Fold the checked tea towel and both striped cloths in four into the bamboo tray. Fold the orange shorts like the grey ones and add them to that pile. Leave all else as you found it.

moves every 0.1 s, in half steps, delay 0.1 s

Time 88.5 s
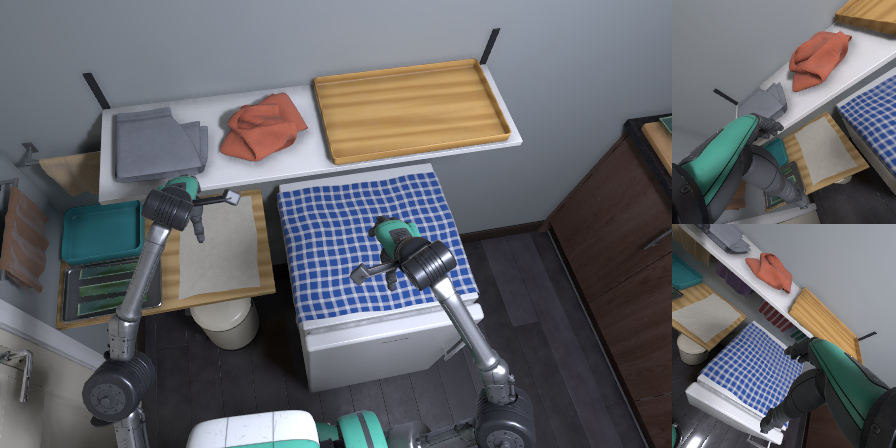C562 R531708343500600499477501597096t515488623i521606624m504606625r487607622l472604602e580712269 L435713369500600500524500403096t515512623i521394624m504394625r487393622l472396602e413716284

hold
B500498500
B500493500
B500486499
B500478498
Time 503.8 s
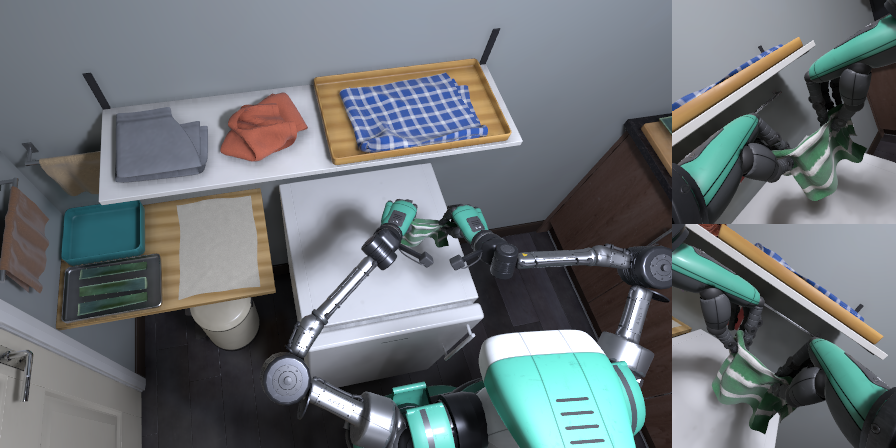C562 R582763394476589539477456587002t516534625i522550625m504552625r487549621l472549609e685734350 L558763395527589536470544415002t514462624i521448626m504441624r488442621l473449609e484741291

R525458510512488501500 L526458499513488500500
R525460510512488501500e537502480 L526458499513488500500
R525460510512488501500e536500478 L527458500512488501500
R527460509512488501500 L527458500512488501500
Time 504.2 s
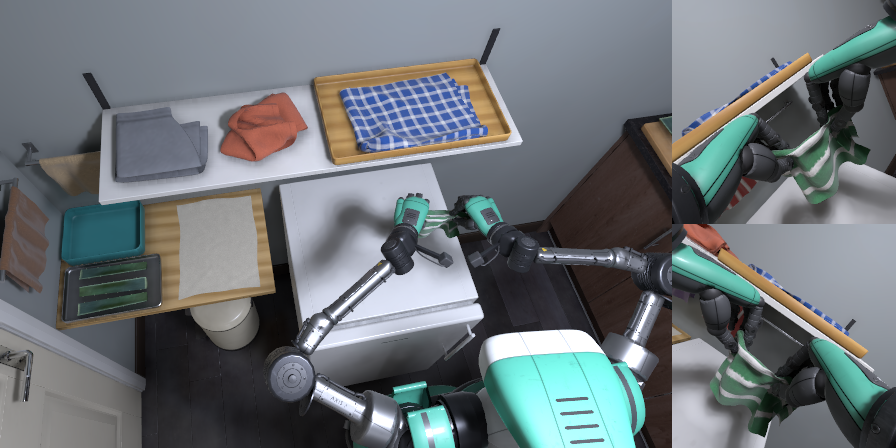C562 R587754396472586543470449581002t517534625i522550625m504552625r487549621l472549609e693734347 L563754395524585547478551417002t514462624i521448626m504441624r488442621l473449609e486737293

R527460509512490501500 L527458500512490501500
R525460510512490501500 L528460502512490501500
R525460510512492501500 L528460502512492501500
R526460512512492501500 L528462502512492501500e522472514
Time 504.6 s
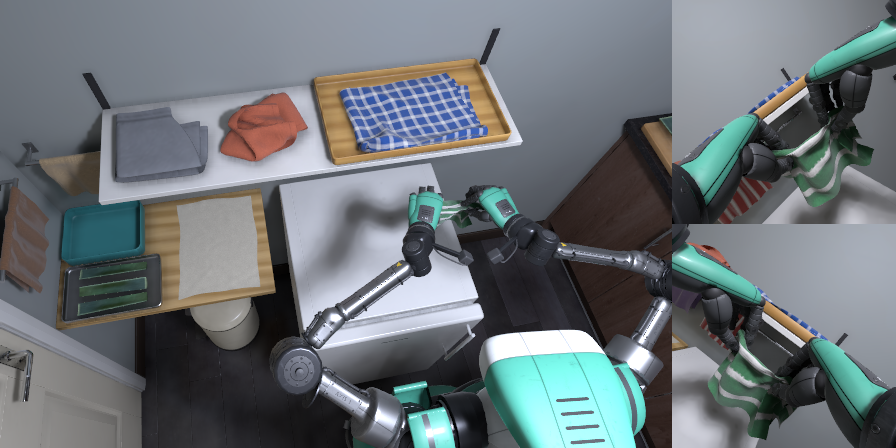C562 R592745398468581548464442573002t517534625i522550625m504552625r487549621l472549609e700735343 L569745396519581555484558420002t514462624i521448626m504441624r488442621l473449609e489732297

R522464509510494502500 L524466504510494502500
R519470507508494503500 L520470504508494503500
R514478506505496502500 L514478502505496502500
R511486504504498500500 L510484502504496500500
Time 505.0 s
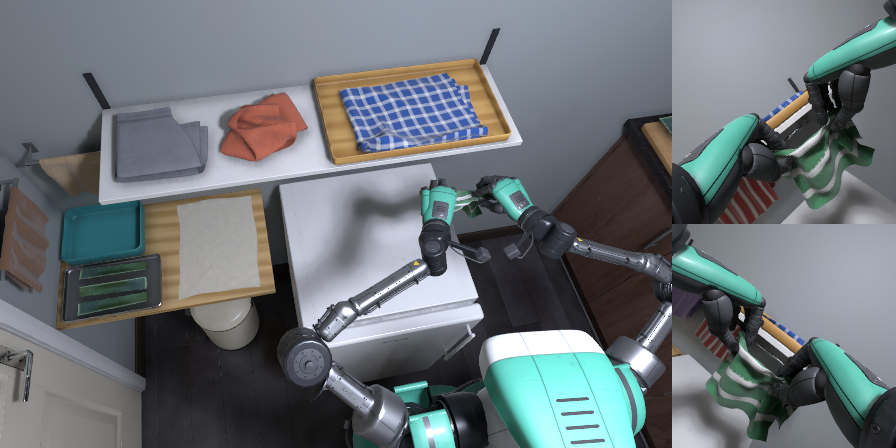C562 R597738400464577552461437567002t517534625i522550625m504552625r487549621l472549609e705737339 L574738397515577562487563424002t514462624i521448626m504441624r488442621l473449609e494727299

R505492502
hold
hold
hold
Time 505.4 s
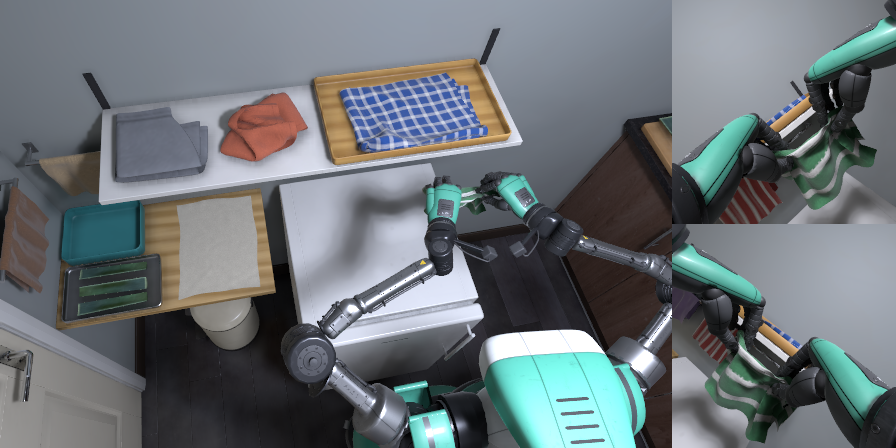C562 R598736401464576554461436566002t517534625i522550625m504552625r487549621l472549609e706737339 L575736397514576563488565425002t514462624i521448626m504441624r488442621l473449609e495726301

hold
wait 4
R499498498 L500496500
R499490498e499500503 L501490497e497508508
R501478497e499502507 L501478497e494512514
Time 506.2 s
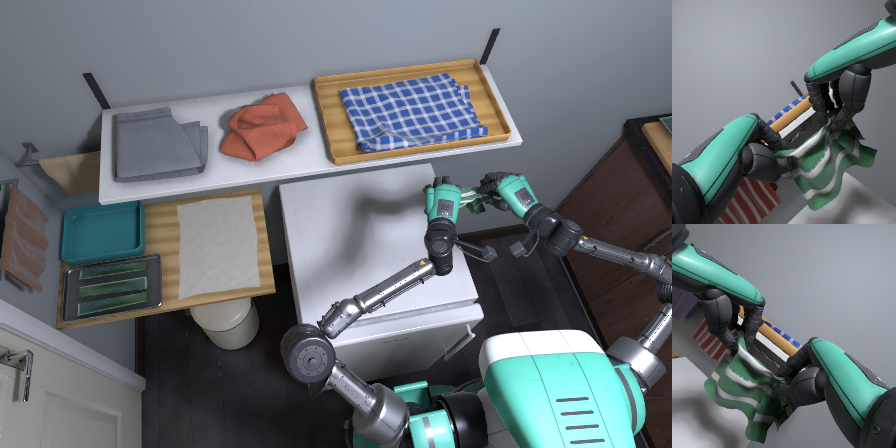C562 R598736401464576553461436566002t517534625i522550625m504552625r487549621l472549609e706737339 L575736397514576563488565425002t514462624i521448626m504441624r488442621l473449609e495726300

R501468497e497498508 L501468497e496506515
R501460497e495490507 L501460497e497498512
R501452497e492484506 L501454497e499492512
R501448497503500501500e493478503 L499448498502500499500e502484508
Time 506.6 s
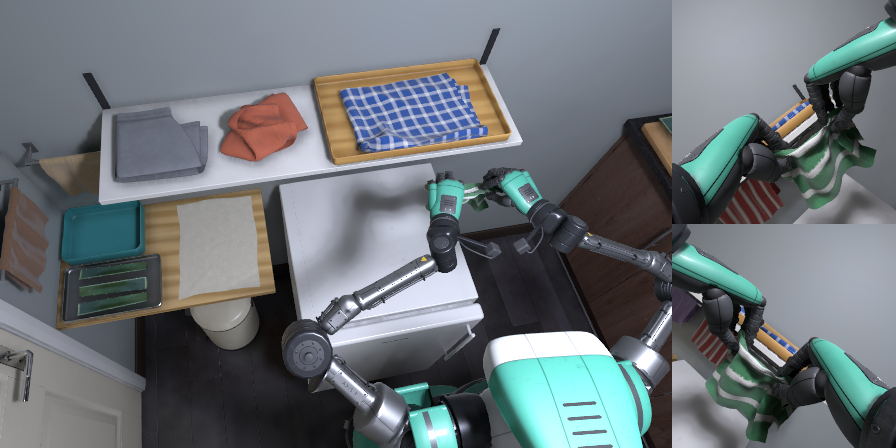C562 R598730401464576553461436566002t517534625i522550625m504552625r487549621l472549609e705736340 L575730396514576563488565425002t514462624i521448626m504441624r488442621l473449609e494728303

R499454498e495476503 L499452498e503482507
R500458500e494474501 L500458500e503478505
R501456502e494470501 L501456502e504474505
R501456502e495468498 L501456502e504472503
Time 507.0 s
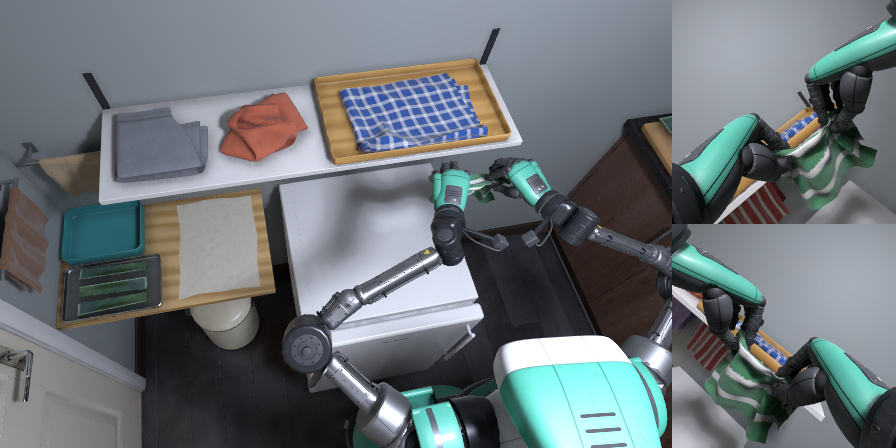C562 R598719400464576554461435565002t517534625i522550625m504552625r487549621l472549609e703731341 L575719396514576564488565425002t514462624i521448626m504441624r488442621l473449609e495724305

R500456500e493468499 L500456500e504474503
R500458500e494470501 L500460500e504474503
R498458501e494468501 L500458500e504472503
R498456501e496466500 L500456500e504470503
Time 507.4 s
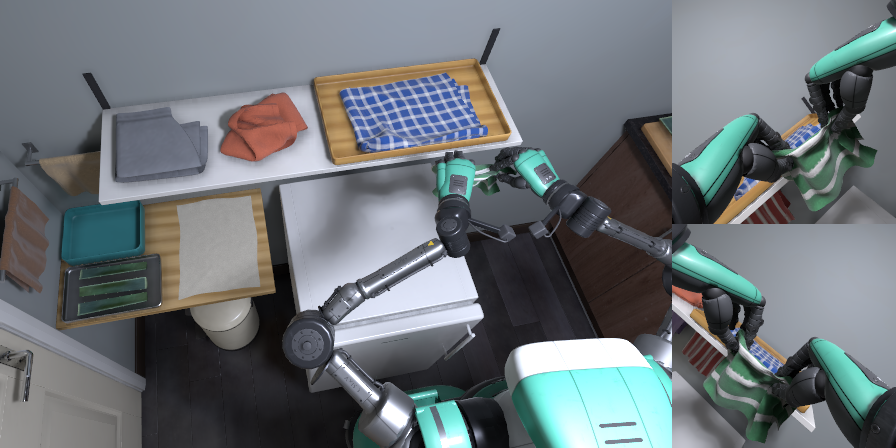C562 R598710400464576554461435565002t517534625i522550625m504552625r487549621l472549609e702725341 L575710396514576564488565425002t514462624i521448626m504441624r488442621l473449609e496718306

R500454500e494466501 L500454500e506470504
R500460500e496470500 L500460500e504474505
R500460500e494470501 L500460500e504476505
R501460502e494470501 L501460502e504474505
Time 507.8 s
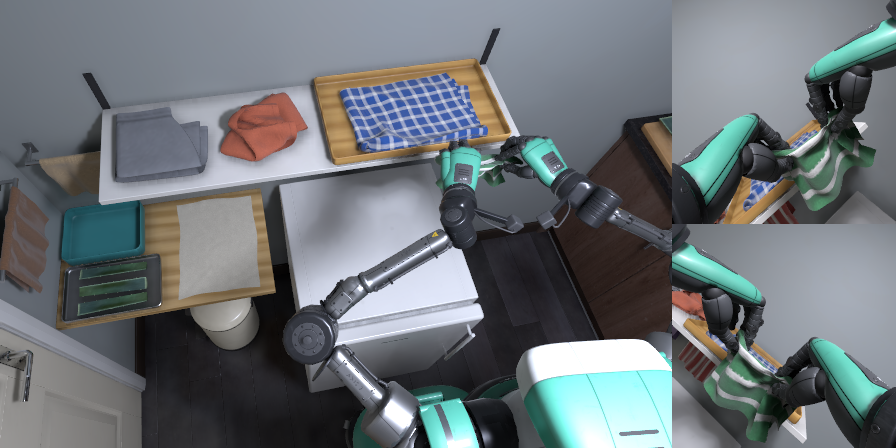C562 R598701401464576554461435565002t517534625i522550625m504552625r487549621l472549609e701718341 L575701396514576564488565425002t514462624i521448626m504441624r488442621l473449609e497712306

R501458502e495470503 L499460503e504474505
R500456500498500501500e493470503 L498456501e505472506
R500454500e491470504 L500454500e506472508
R500456500e491472504 L500456500e506476508
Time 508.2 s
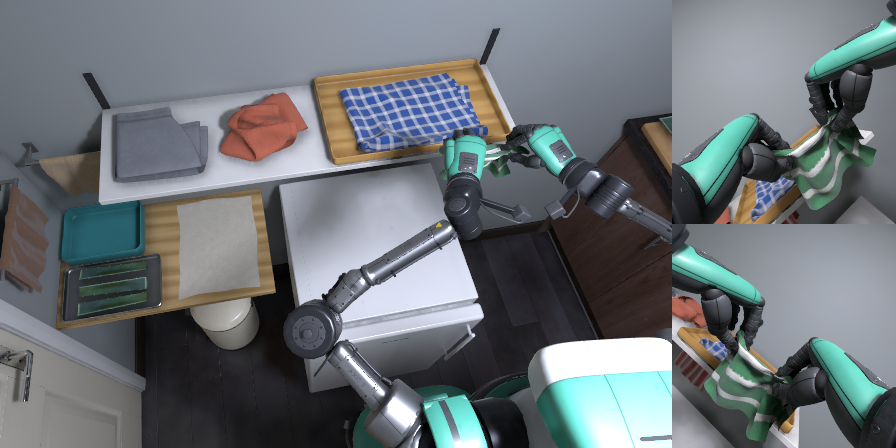C562 R598692401464576554461435565002t517534625i522550625m504552625r487549621l472549609e699711341 L575692397514576564488565425002t514462624i521448626m504441624r488442621l473449609e498706307

R500458500e491474504 L500458500e507480510
R498464501e491478504 L498464501e507482510
R498474501e491486504 L501472502e506490508
R500484500e489500505 L500484500e510504511
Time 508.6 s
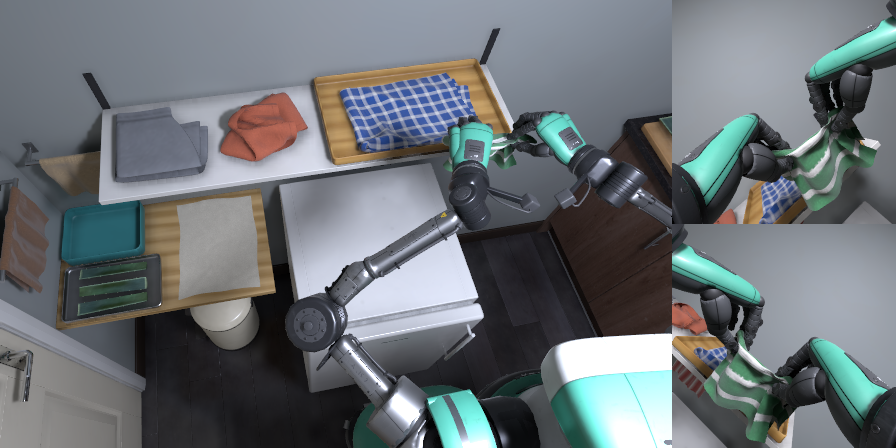C562 R598683401463576554461435566002t517534625i522550625m504552625r487549621l472549609e697706342 L575683397514576564488565425002t514462624i521448626m504441624r488442621l473449609e500702309

Re489512505 L500496500498500501500e510518511
hold
hold
R500496500
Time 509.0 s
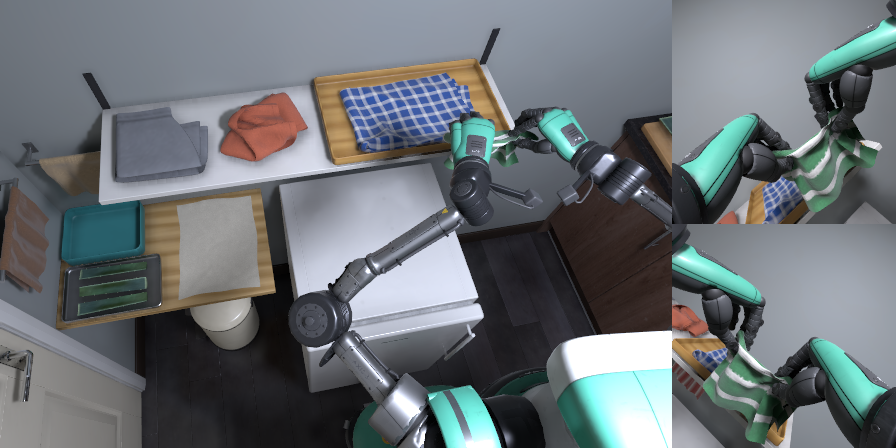C562 R598681401464576553461435566002t517534625i522550625m504552625r487549621l472549609e696707343 L575681397514576563488565425002t514462624i521448626m504441624r488442621l473449609e501703311

hold
hold
hold
hold
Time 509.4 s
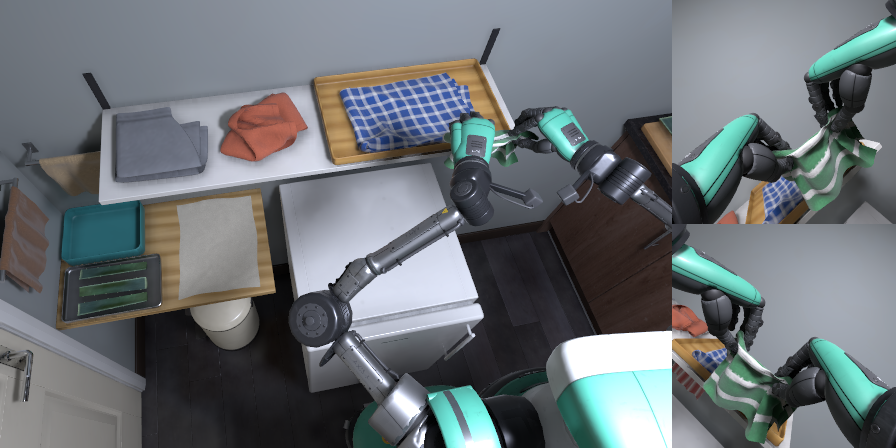C562 R598681401464576554461435566002t517534625i522550625m504552625r487549621l472549609e696707343 L575681397514576563488565425002t514462624i521448626m504441624r488442621l473449609e501703311

hold
hold
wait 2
R498498505 L498498505502500499500
R497498512502500499500 L497498512
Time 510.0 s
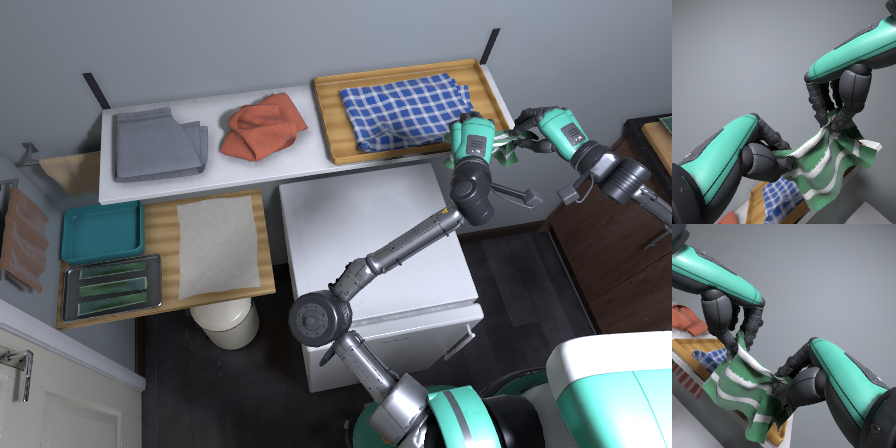C562 R598681401463576554461435566002t517534625i522550625m504552625r487549621l472549609e696707343 L575681397514576563488565425002t514462624i521448626m504441624r488442621l473449609e501703311

R496500520504500500500 L496500520504500500500
R495500527507500501500 L497500526507502501500
R492500535510500502500 L495502536510502502500
R492498539510500502500 L493502541510500502500
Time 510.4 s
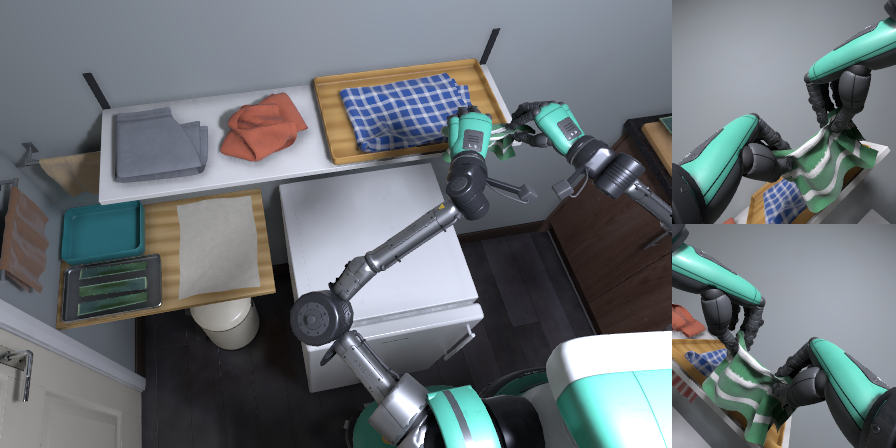C562 R597681406463574556461433563002t517534625i522550625m504552625r487549621l472549609e695707344 L574681402514574566487567427002t514462624i521448626m504441624r488442621l473449609e502704312

R492500544510500502500 L492500544512500501500
R492500544510500502500 L494498543512500501500
R492500544510500502500 L494500543510500502500
R494500543510500502500 L493500541510500502500
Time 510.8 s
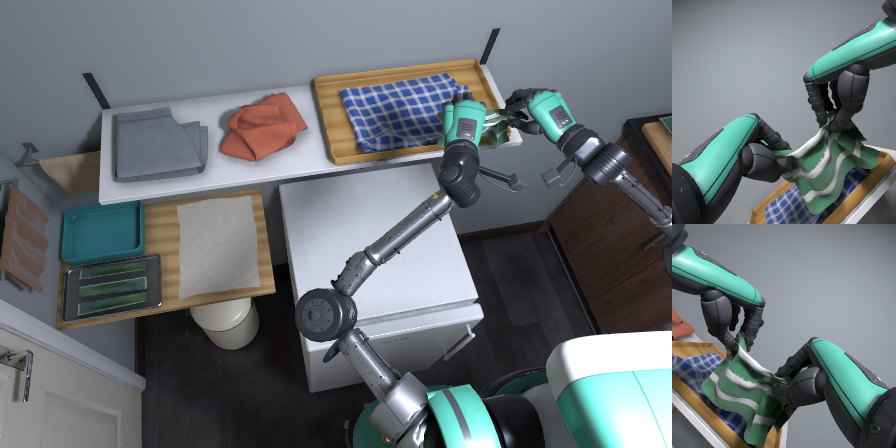C562 R595681415463570561462428559002t517534625i522550625m504552625r487549621l472549609e692709345 L573681411513569571486573433002t514462624i521448626m504441625r488442621l473449609e504706313

R494500543510500502500 L493500541509500500500
R494500543510500502500 L492500544509500500500
R492498544510500502500 L492500544510500502500e515496513
R492498544508500503500 L494500543510500502500
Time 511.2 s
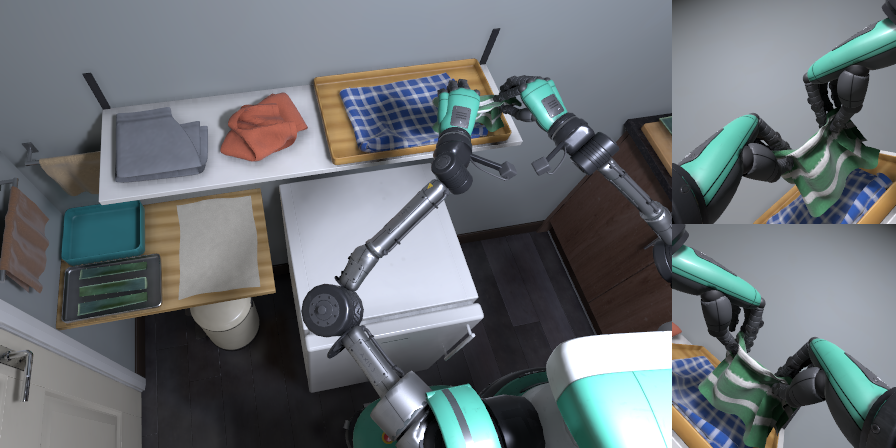C562 R594681425462565566463424554002t517534625i522550625m504552625r487549621l472549609e688711347 L571681421513565575486576437002t514462624i521448626m504441625r488442621l473449609e507708316

R491498542508500503500 L493498541509500500500
R494500543508500503500 L494500543507500501500
R494500543508500503500e485496505 L492500544507498501500
R494500543507500501500 L494500543507500501500
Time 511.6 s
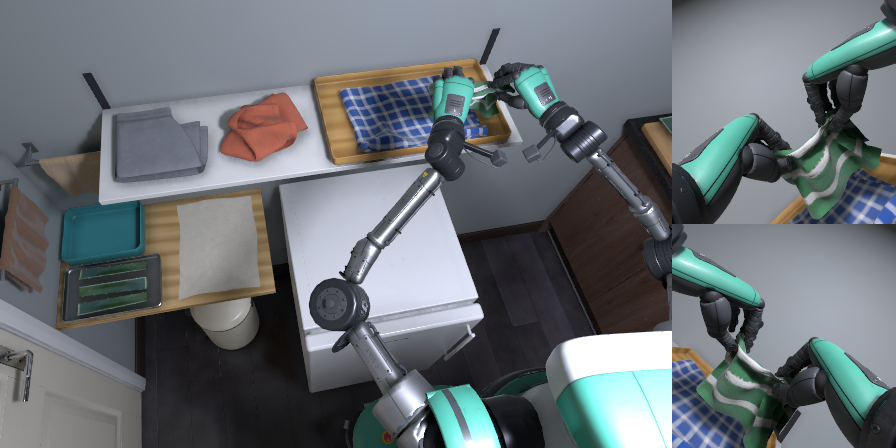C562 R592681434460561569464421549002t517534625i522550626m504552625r487549621l472549609e684711348 L570681430512560579485580441002t514462624i521448626m504441625r488442621l473449609e510708318

R494500543507500501500 L494502543507500501500
R494504543507500501500 L493504541507500501500
R494504543507500501500 L491506542507500501500
R494506543507500501500 L492506544505500502500
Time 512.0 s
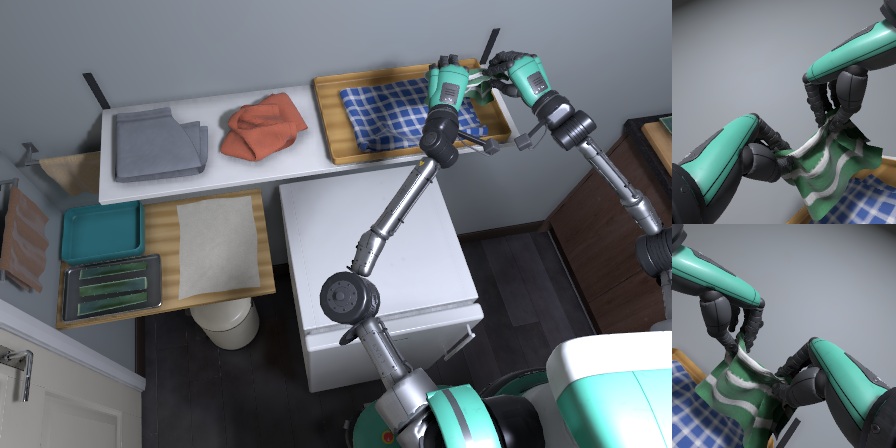C562 R591682444460557572464418545002t517534625i522550626m504552625r487549621l472549609e680710350 L568682439511557582484582445002t514462624i521448626m504441625r488442621l473449609e515708321

R491508542505500502500 L494508543505500502500
R494508543505500502500 L494508543507498501500
R494508543505500502500 L493510541
R494510543505500502500 L495512540504500500500
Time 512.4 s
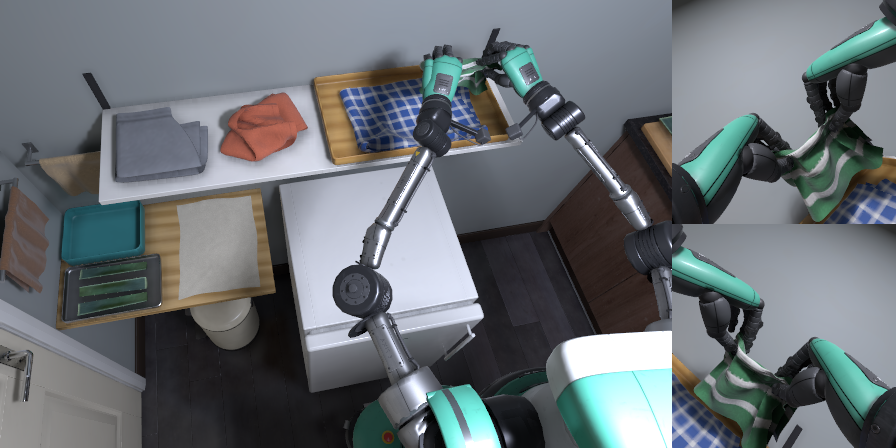C562 R590683453459554574465416542002t517534625i522550626m504552625r487549621l472549609e674709351 L567684449511553584483584449002t514462624i521448626m504441625r488442621l473449609e521707324

R493514541505502502500 L493512541504500500500
R492516539 L492516539504500500500
R491522537503500501500 L493520537
R494524534 L494524534503500501500
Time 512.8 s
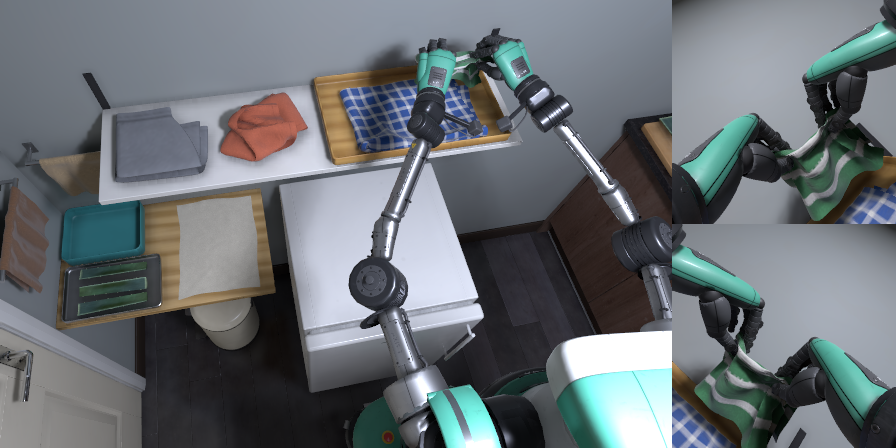C562 R588687462459552575466415540002t516534625i522550626m504552625r487549621l472549609e666708352 L565687457511551585483585451002t514462624i521448626m504441625r488442621l473449609e528706327

R496524529503500501500 L496524529
R497522521 L497522521
R496518515502500499500 L498516514
R498512510 L497512508
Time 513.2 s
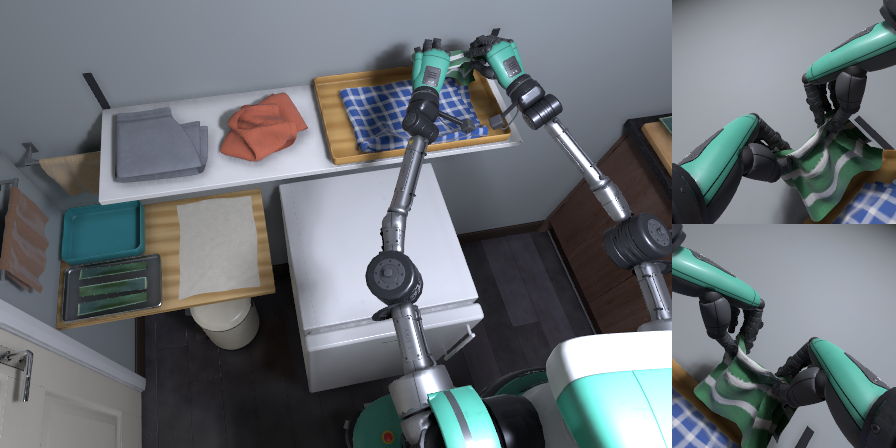C562 R587692467459550576466414539002t516534625i522550626m504552625r487549621l472549609e661705352 L564692463511551586483586451002t514462624i521448626m504441625r488442621l473449609e536704329

R500506504 L497506504502498499500
hold
hold
hold
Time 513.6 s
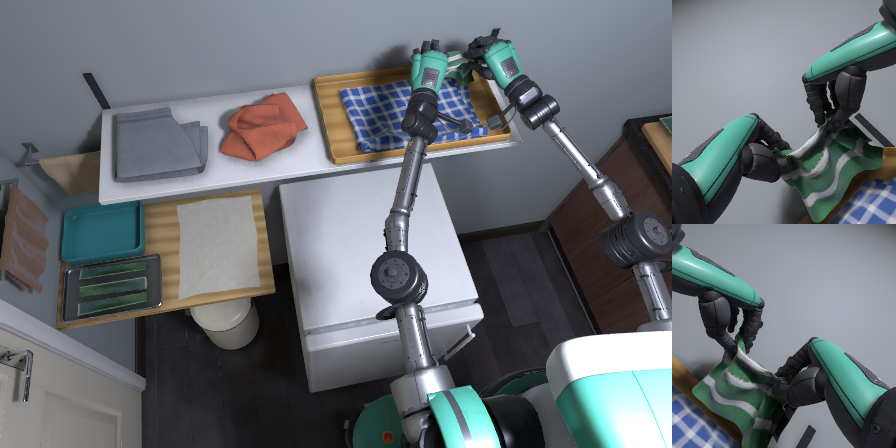C562 R587693468459550576466414538002t516534625i522550626m504552625r487549621l472549609e659704352 L564693464510550586483586452002t514462624i521448626m504441625r488442621l473449609e538704330

hold
hold
hold
hold
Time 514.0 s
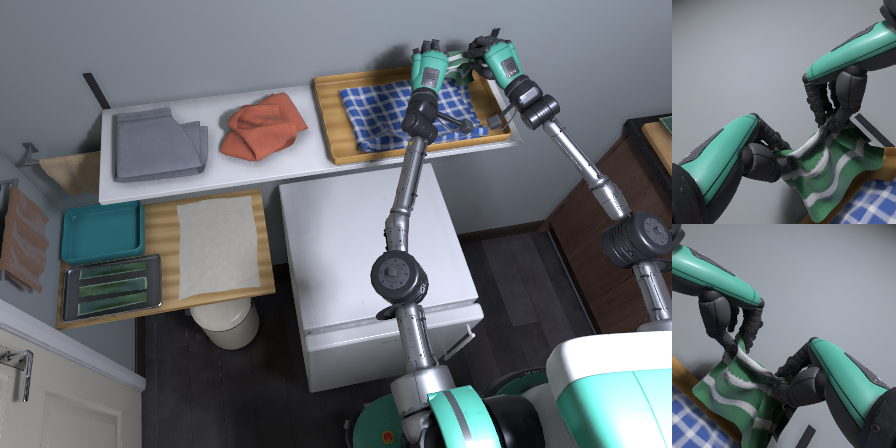C562 R587693469459550576466414538002t516534625i522550626m504552625r487549621l472549609e659704352 L564693464510550586483586452002t514462624i521448626m504441625r488442621l473449609e538704330

hold
hold
hold
hold
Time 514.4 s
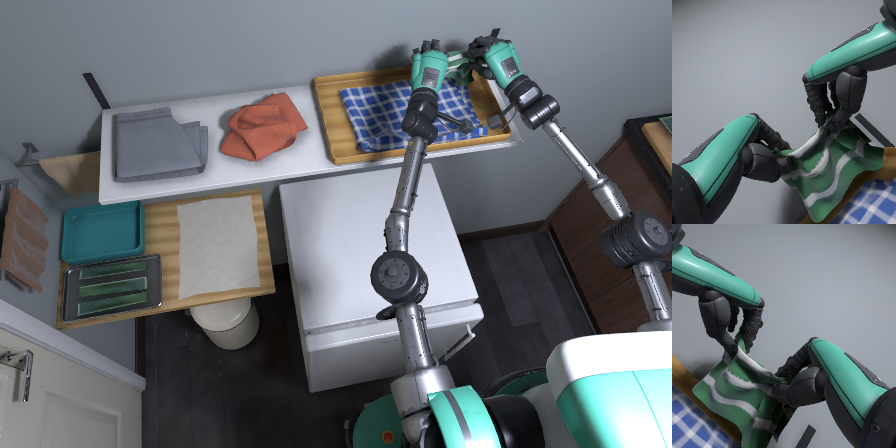C562 R587693469459550576466414538002t516534625i522550626m504552625r487549621l472549609e659704352 L564693464510550586483586452002t514462624i521448626m504441625r488442621l473449609e538704330

hold
hold
hold
hold
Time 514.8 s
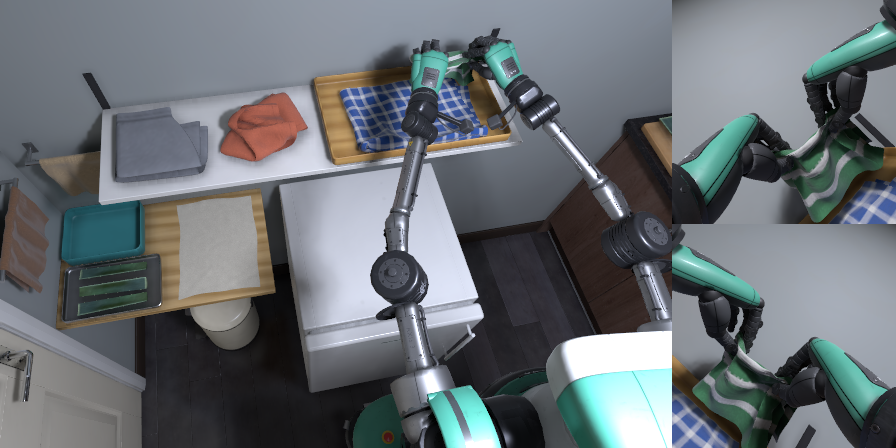C562 R587693469459550576466414538002t516534625i522550626m504552625r487549621l472549609e659704352 L564693464510550586483586452002t514462624i521448626m504441625r488442621l473449609e538704330

hold
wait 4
R497500499 L500500500
R496502500 L498502501501502502500
R496506502 L497506504
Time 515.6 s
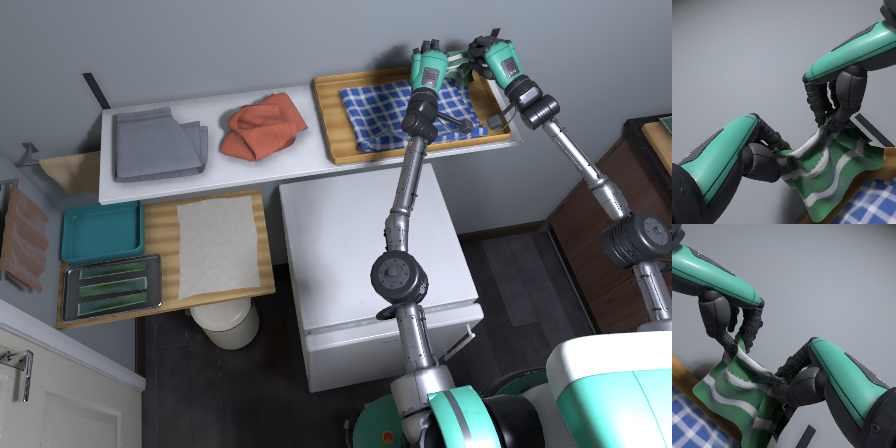C562 R587693468459550576466414538002t516534625i522550626m504552625r487549621l472549609e659704352 L564693464510550586483586452002t514462624i521448626m504441625r488442621l473449609e538704330

R495508503 L495508503
R494508501503500501500 L496510502
R494510501 L495510503501500502500
R494510501 L495510503
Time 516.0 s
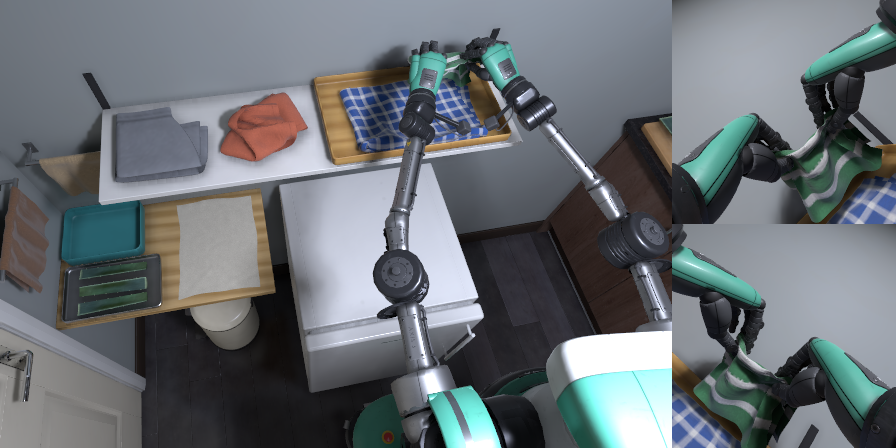C562 R586695469459550577466414538002t516534625i522550626m504552625r487549621l472549609e657705352 L563695465510550586482586453002t514462624i521448626m504441625r488442621l473449609e539704330

R495508503 L496510502
R496508502 L496510500502500499500
R496510500 L496512500
R496512500 L496512500
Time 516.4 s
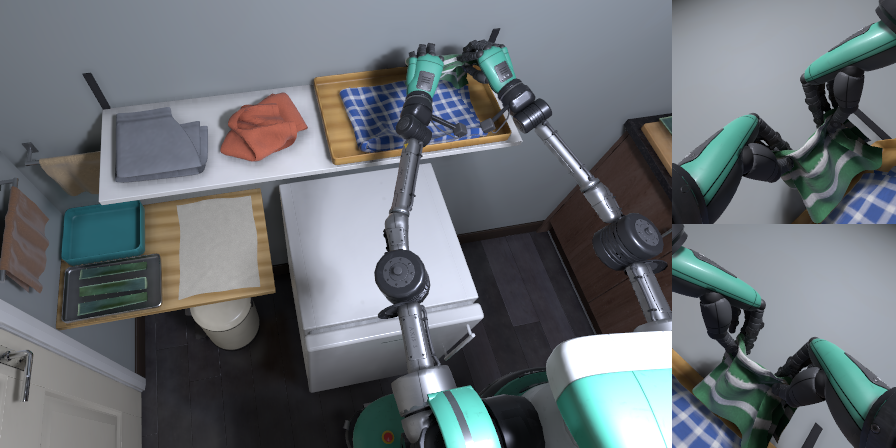C562 R585697469459549577466414537002t516534625i522550626m504552625r487549621l472549609e655706352 L562697465510549587482587453002t514462624i521448626m504441625r488442621l473449609e539705330

R497510499503502501500 L497510499
R497510499 L497510499
R499512498500500500500 L499510498
R499510498 L499510498
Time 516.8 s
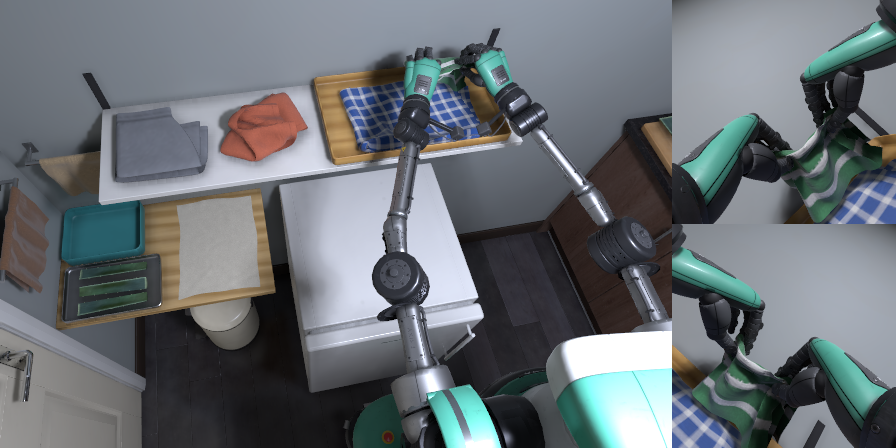C562 R584700469459548578467413537002t516534625i522550626m504552625r487549621l472549609e654710352 L561700465510549587482587453002t514462624i521448626m504441625r488442621l473449609e539707330

R499508498 L499510498
R498510496 L498510496
R500510496 L500510496
R500512496 L500510496
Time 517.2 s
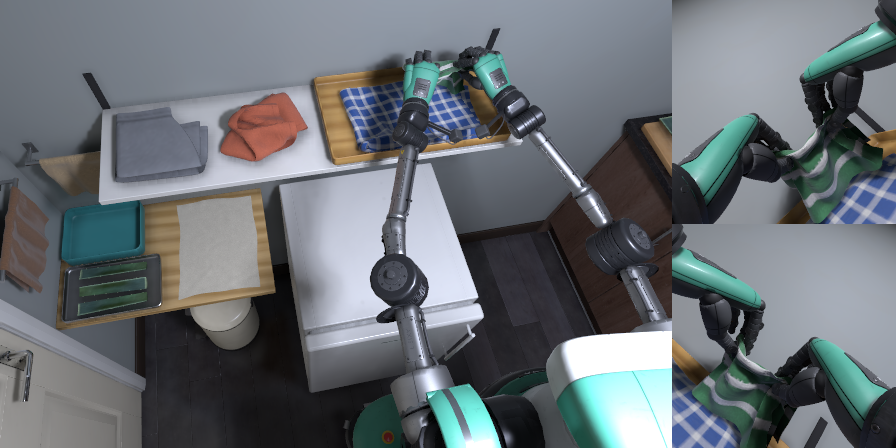C562 R584702469459549577467413537002t516534625i522550626m504552625r487549621l472549609e654711352 L561702465510549587482587454002t514462624i521448626m504441625r488442621l473449609e538709330

R500508496 L499510494
R501510493 L498508492
R499506489 L500506491
R501504488498500501500 L502504490498500501500
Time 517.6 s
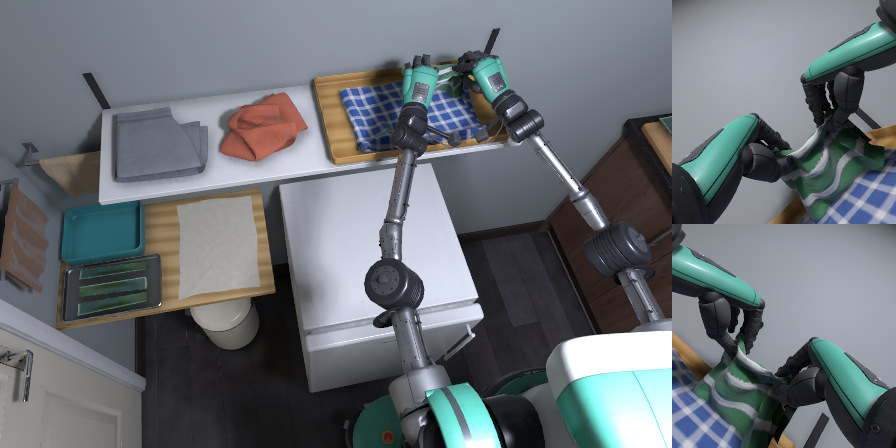C562 R584704468459549577466413537002t516534625i522550626m504552625r487549621l472549609e655714352 L561704464510549587482587453002t514462624i521448626m504441625r488442621l473449609e536713329

R504500489 L501502488
R504502489497500499500 L501500488497500499500
R501502488 L503502488
R500502487 L503502488497500499500
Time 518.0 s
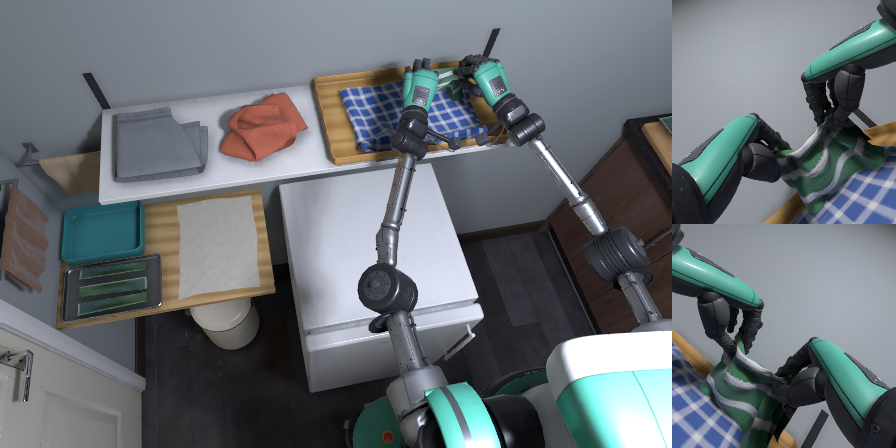C562 R584705466459550577467414538002t516534625i522550626m504552625r487549621l472549609e657718351 L561705462510550586482586452002t514462624i521448626m504441625r488442621l473449609e534716328

R503500488498500501500 L501502488
R503502488497500499500 L503500488497500499500
R503500488497500499500 L503502488
R503502488497500499500 L503500488497500499500
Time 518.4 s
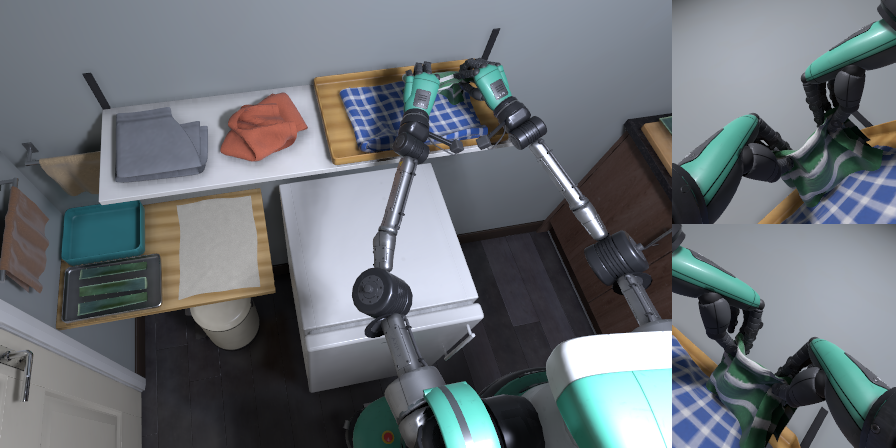C562 R584706463460551576466415540002t516534625i522550626m504552625r487549621l472549609e659722350 L562706459510551585482585451002t514462624i521448626m504441625r488442621l473449609e531719327

R503502488497500499500 L501502488497500499500
R501502488497500499500 L501502488496500500500
R502502490496500500500 L504502489
R504502489 L504502489497500499500
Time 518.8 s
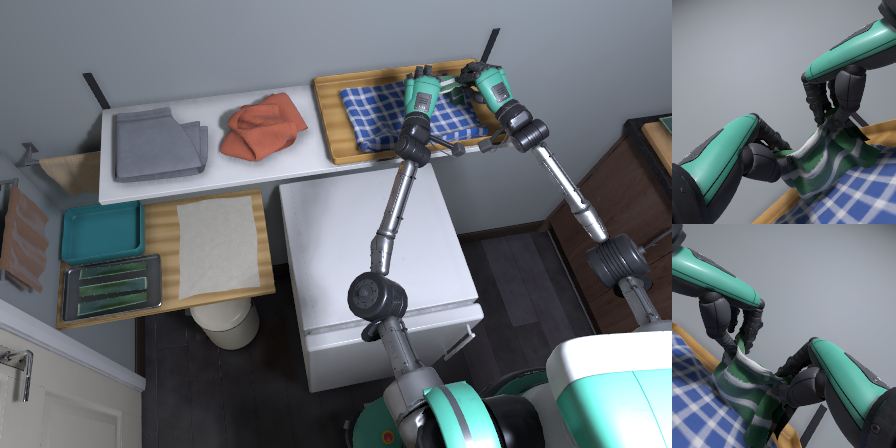C562 R585706461460553575466416541002t516534625i522550626m504552625r487549621l472549609e661724350 L562706457510553584483584449002t514462624i521448626m504441625r488442621l473449609e529721326

R504502489497500499500 L501504488497500499500
R504504489496500500500 L501504488496500500500
R501504488496500500500 L504504489495500498500e485494496
R501504488495500498500 L502504490495500498500e487496495
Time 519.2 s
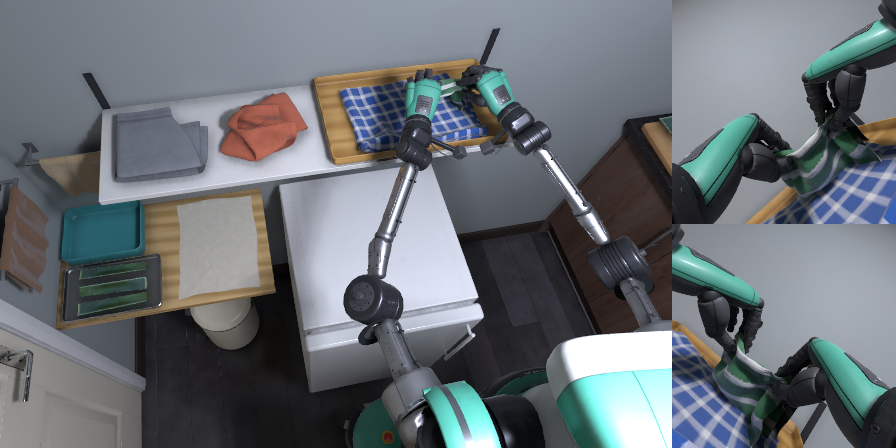C562 R585707459460555573466417544002t516534625i522550626m504552625r487549621l472549609e662726349 L563707455511555583483583447002t514462624i521448626m504441625r488442621l473449609e527722325

R501506488 L502504490496500500500
R502506490495500498500 L502506490496500500500
R503506492493500499500 L502506490493500499500
R503504492 L502506490493502499500
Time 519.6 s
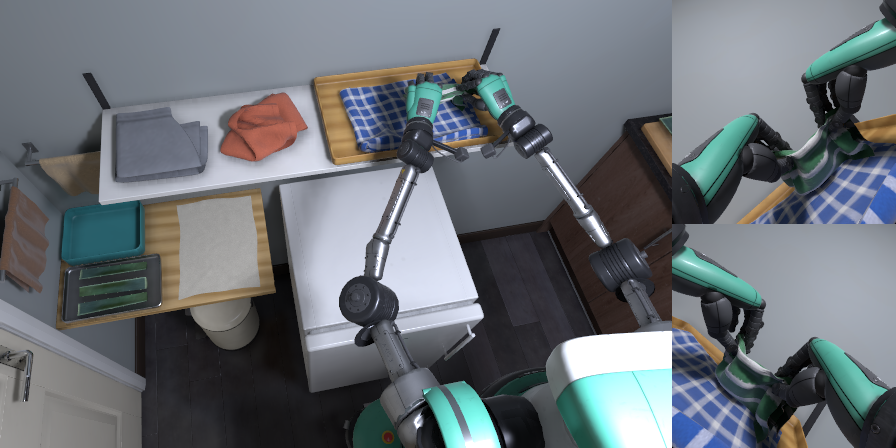C562 R586709457461558571465419547002t516534625i522550626m504552625r487549621l472549609e664727349 L563708453511558581484581444002t514462624i521448626m504441625r488442621l473449609e525722324

R502506490495498498500 L503506492493500499500
R500506491493498499500 L503506492495500498500
R500506491493500499500 L503506492495500498500
R502506490493500499500 L500506491493500499500
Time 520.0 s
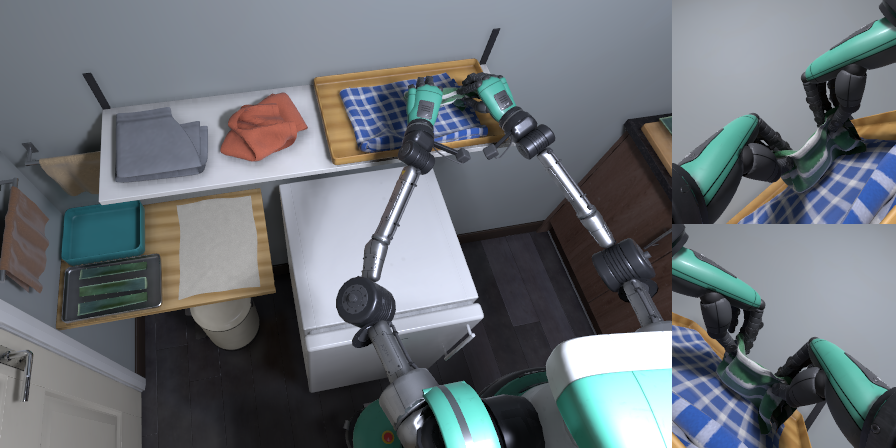C562 R586710455461562568464422551002t516534625i522550626m504552625r487549621l472549609e665727349 L564710451512562578485578440002t514462624i521448626m504441625r488442621l473449609e523722323

R502506490493500499500 L502506490493500499500
R503506492493500499500 L502506490493500499500
R503508492493500499500 L500508491493500499500
R501506493493500499500 L501506493493500499500
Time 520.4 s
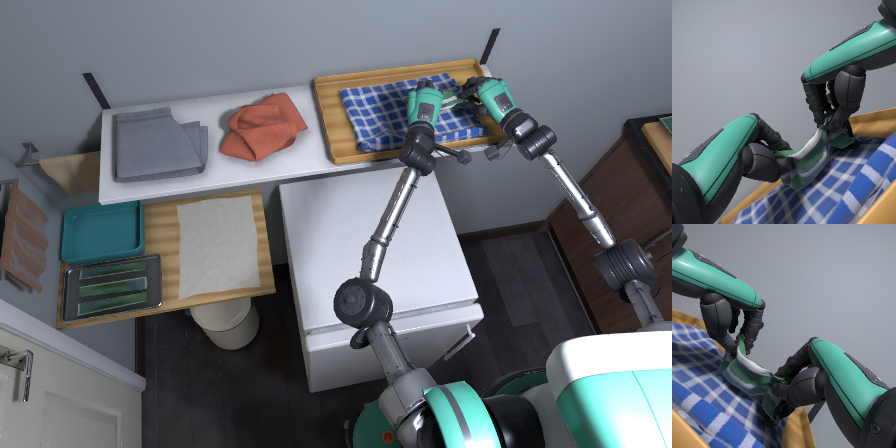C562 R587712453461565565464424554002t516534625i522550625m504552625r487549621l472549609e666727349 L564712449512565575485576436002t514462624i521448626m504441625r488442621l473449609e522722323

R500506491492500497500 L503504492493500499500
R500506491492500497500 L503506492492500497500
R502506490493500499500 L502506490492500497500
R503506492493500499500 L500506491493500499500
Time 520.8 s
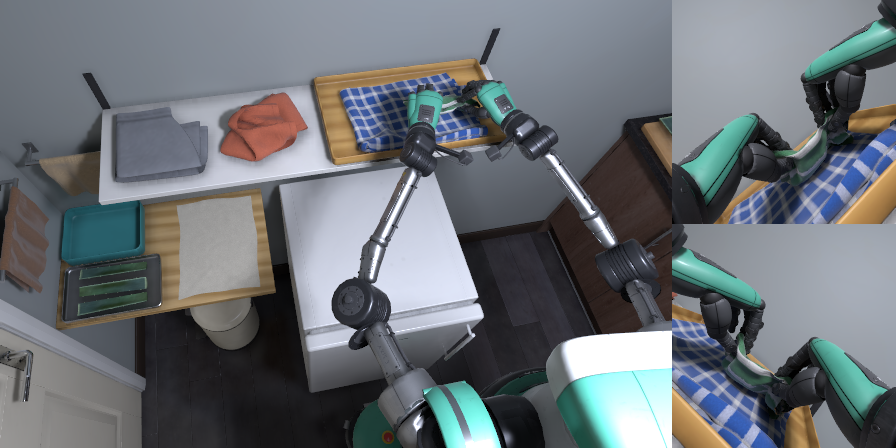C562 R587714451462569561462428558002t516534625i522550625m504552625r487549621l472549609e667727349 L564714447513569571486572432002t514462624i521448626m504441625r488442621l473449609e521722322

R503506492492500497500 L501504493493502499500
R501506493492500497500 L501506493491500500500
R501506493493500499500 L503506492491500500500
R501506493493500499500 L503506492492500497500
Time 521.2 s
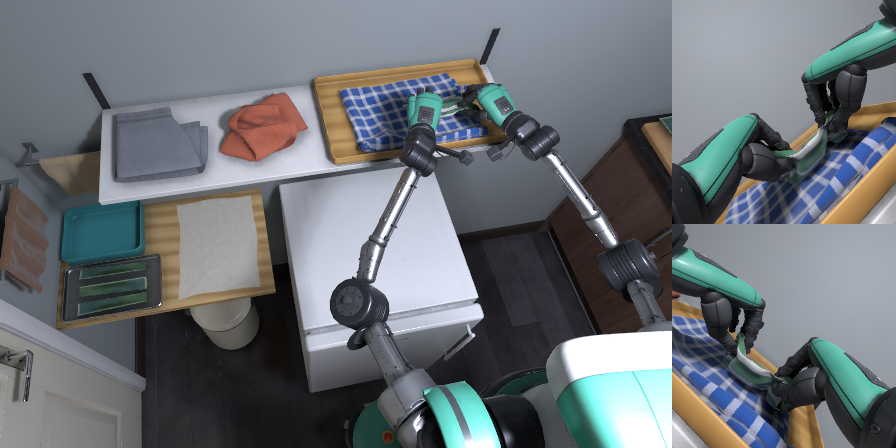C562 R587715450463573557462432562002t516534625i522550625m504552625r487549621l472549609e668727349 L565715445514573567487568428002t514462624i521448626m504441625r488442621l473449609e520721322

R503508492490500498500 L500508491492500497500
R503506492490500498500 L500508491490500498500
R503506492490500498500 L503508492490500498500
R501506493493500499500 L504504494493500499500
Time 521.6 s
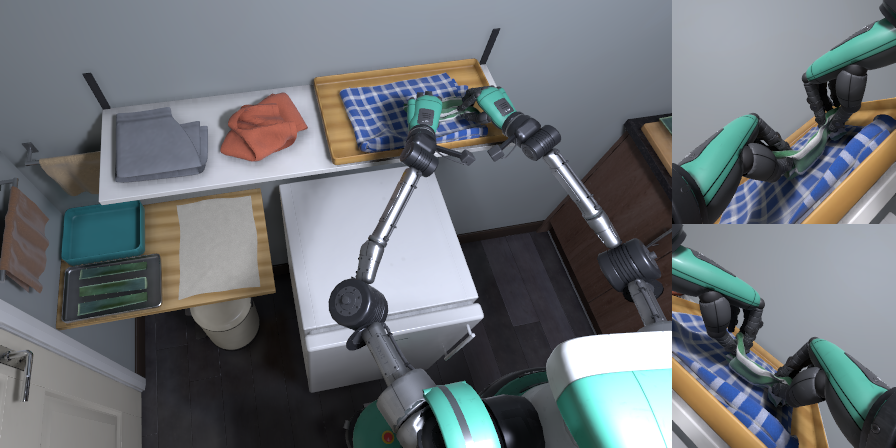C562 R588717448464577553461436566002t516534625i522550625m504552625r487549621l472549609e668727349 L565717444515577562488564424002t514462624i521448626m504441625r488442621l473449609e520720322

R501506493493500499500 L502506495493500499500
R500504496495500498500 L500504496
L500502496496500500500
R499500498497500499500
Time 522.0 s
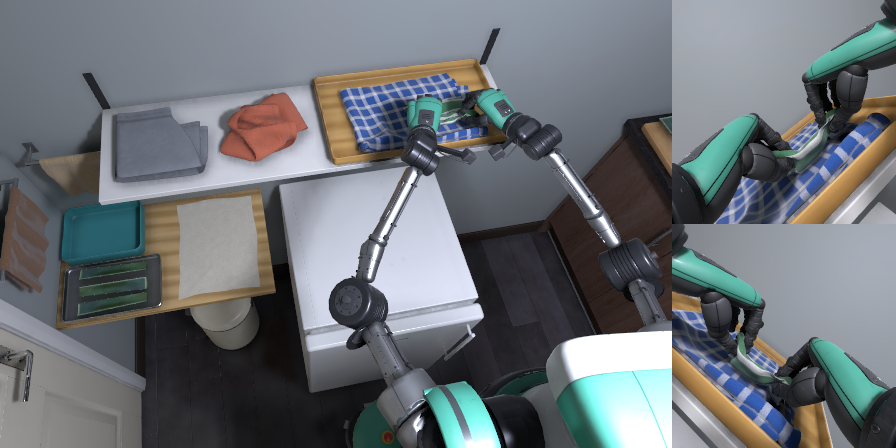C562 R588718447465580549461440570002t516534625i522550625m504552625r487549621l472549609e668726349 L565718442515579559488560421002t514462624i521448626m504441625r488442621l473449609e520720322

hold
L500500500
hold
Ri498492497m500498499 Lt502489497
Rt499509497i499499499m500503500r500506501l499506501 Lt502495498i500503499m500497500r500497500l499495500
Rt499498498i500512501m500512500r500515501l498513501 Lt501507500i501488502m500492501r500491500l497487501
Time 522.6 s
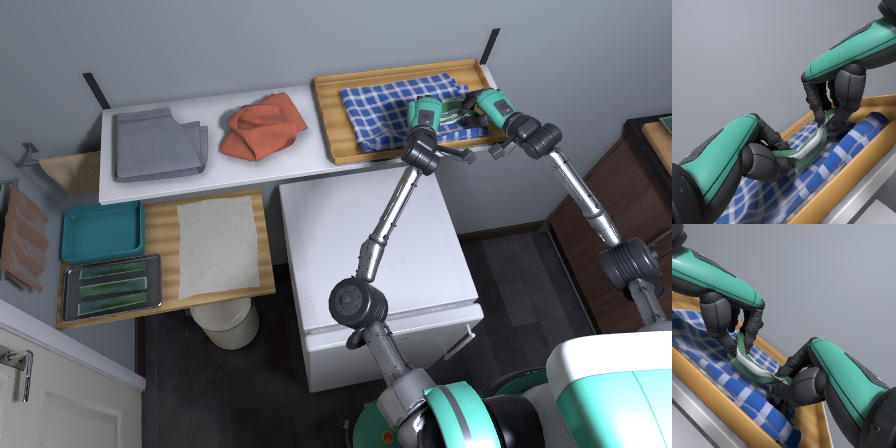C562 R588719446465581548460441570002t516534625i522550625m504552625r487549621l472549609e668726349 L565719442515580558488559420002t514462624i521448626m504441625r488442621l473449609e520720322

Rt499489499i500515500m500513499r500519501l499520501 Lt501515500i500482500m500489501r500490500l499482500
Rt500487500i500520500m500515500r500513500l501519499 Lt501517500i500481499m500491500r500489500
Rt500490500i500514499r500510500l502512499 Lt500511500i500487499m500495500l501492499
Rl501506499 Lt500504500i500496499l501494499
